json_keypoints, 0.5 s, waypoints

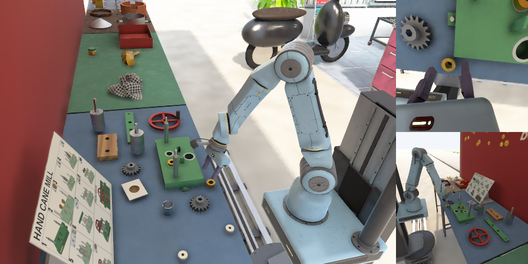R 403 -183 872, 38 10 -92, 28 -96 2, 51. Base. Camera 686 677 1650, -22 -79 -57, -97 24 5
{"arm": {"points": [356.7, -195.3, 981.8, 392.6, -149.1, 871.1, 413.0, -217.6, 872.2]}, "base": [0.0, 0.0, 0.000]}

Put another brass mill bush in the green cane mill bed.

{"arm": {"points": [340.9, -182.2, 962.1, 376.9, -135.9, 851.5, 397.0, -204.5, 852.4]}}
